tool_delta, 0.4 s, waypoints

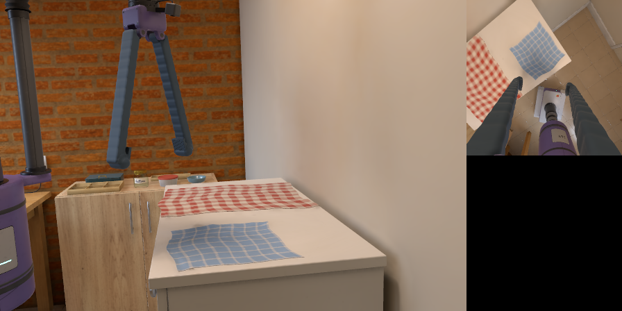R -179 109 850, 0 100 0, -58 0 -82, 164. Camera 1254, -1 14 99, 100 4 0

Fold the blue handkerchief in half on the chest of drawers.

R562532529499500466455
